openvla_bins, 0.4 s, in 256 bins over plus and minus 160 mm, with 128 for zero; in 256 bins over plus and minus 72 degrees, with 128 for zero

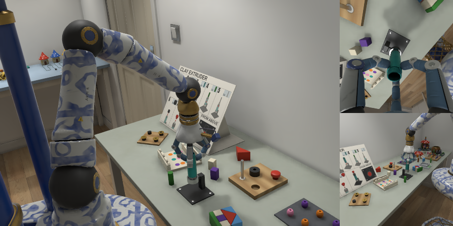R 68 159 1045, 6 90 43, -89 24 -38, 24, tips 0 -23 132, 14 10 132, -18 9 133. Base. Camera 1494, -9 -91 -40

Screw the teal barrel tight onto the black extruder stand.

128 127 129 129 136 131 17 128 128 128 129 128 129 128 129 128 128 128 128
